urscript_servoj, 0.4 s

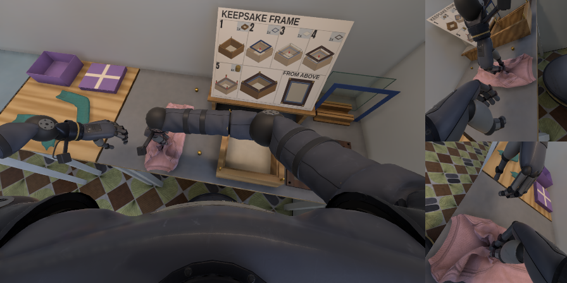R joints 51 -11 -90 70 40 -65 19, 395 204 821, -4 -27 -96, 41 87 -26, 0, tips 14 40 126, 22 49 125, 3 50 126, -12 47 121, -28 49 110. L joints 27 85 -66 105 117 -31 -70, 371 370 861, 0 0 -100, -50 87 0, 35, tips 15 -22 124, 21 -72 125, 4 -71 125, -13 -72 122, -27 -74 109. Torso joints 780. Base. Head 0 66. Camera 110 1 1468, 41 0 -91, 0 -100 0
servoj([0.8936, -0.1856, -1.5694, 1.2284, 0.7010, -1.1341, 0.3360]) # right
rq_move(255) # right
set_thumb([0.014, 0.040, 0.126]) # right
set_index([0.022, 0.049, 0.125]) # right
set_middle([0.003, 0.050, 0.126]) # right
set_ring([-0.012, 0.047, 0.121]) # right
set_little([-0.028, 0.049, 0.110]) # right
servoj([0.4718, 1.4835, -1.1496, 1.8325, 2.0419, -0.5357, -1.2138]) # left
rq_move(163) # left
set_thumb([0.015, -0.022, 0.124]) # left
set_index([0.021, -0.072, 0.125]) # left
set_middle([0.004, -0.071, 0.125]) # left
set_ring([-0.013, -0.072, 0.122]) # left
set_little([-0.027, -0.074, 0.109]) # left
set_torso([0.780])
set_base([0.000, 0.000, 0.0000])
set_head([-0.0012, 1.1510])

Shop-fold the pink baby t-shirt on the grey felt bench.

servoj([0.8896, -0.2023, -1.5741, 1.2045, 0.6978, -1.1334, 0.3340]) # right
set_thumb([0.017, 0.060, 0.119]) # right
set_index([0.020, 0.042, 0.122]) # right
set_middle([0.004, 0.044, 0.123]) # right
servoj([0.4717, 1.4834, -1.1495, 1.8322, 2.0431, -0.5357, -1.2149]) # left
rq_move(162) # left
set_ring([-0.013, -0.072, 0.121]) # left
set_little([-0.028, -0.074, 0.109]) # left
set_base([0.000, 0.000, 0.0002])
set_head([0.0007, 1.1504])
